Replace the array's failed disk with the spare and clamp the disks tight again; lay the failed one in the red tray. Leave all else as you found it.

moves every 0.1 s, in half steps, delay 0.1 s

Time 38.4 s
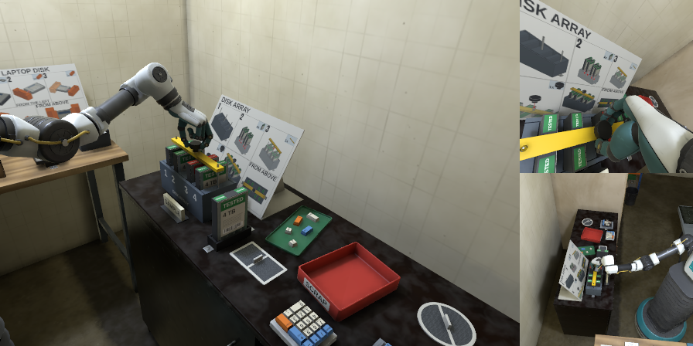C530 R455612489500600500598500521031t516525624i524571626m506570625r490540566l478539559e387586419

R497496498500390500500t502528490i498484495m500486494
R497496498500382500500t501524492m500487495r500500497l501501497
R497494498502378501500t501524492i498483496m500486496r500500497
R497494498502382501500t501522493i498484496m500487496l500500498
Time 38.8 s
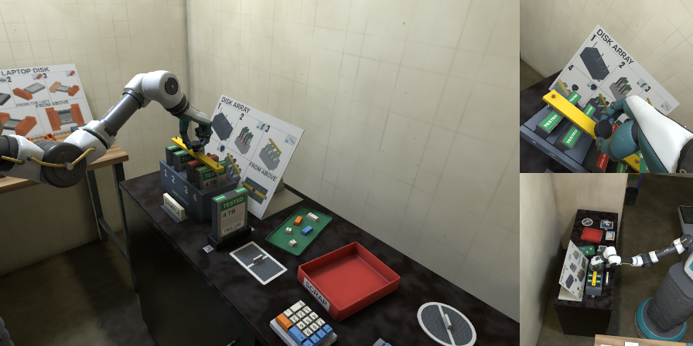C530 R455612488500600499554501584028t515527624i524570625m506569625r490540562l479540556e397591409

R496494499502388501500t502520494i498485497m500488496r500500497l500500498
R494494498502408501500t501511497i499493498m500494498r500500499l500500499
R494494498502438501500t500501500i500501500m500500499r500500501l500500501
R492494497500466503500t501498500i500503500m500502500
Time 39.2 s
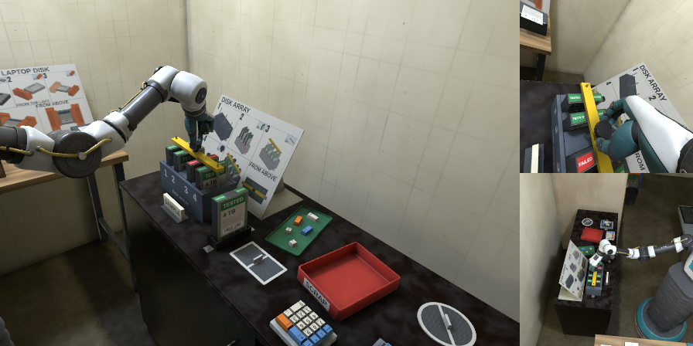C530 R456612489501600500494500600030t515526624i524570625m506570625r490540561l478540555e405581409

R494494495499486502500t501497500i500505500m500504500
Rt501496500i500504500m500504500
R497496498500500500500i500502500
hold
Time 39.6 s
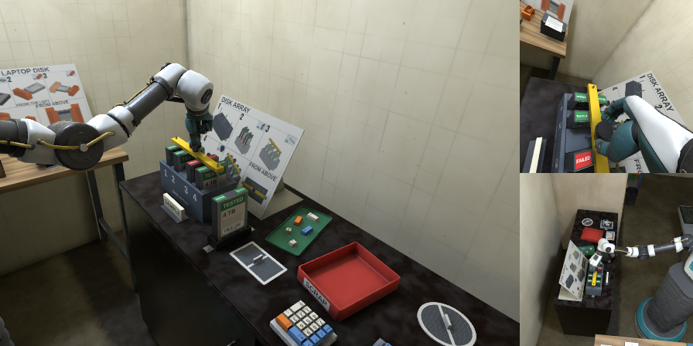C530 R455612488500600500488500599038t515522624i524575626m506574625r490540562l478540556e406579409

R498498499500506500500t500498500r500500502l501500501
R497498498500538500500t500498500l501499502
R496498499500574500500t500498500r500500502l501499503
R494496498500600500500i499500500r500500502
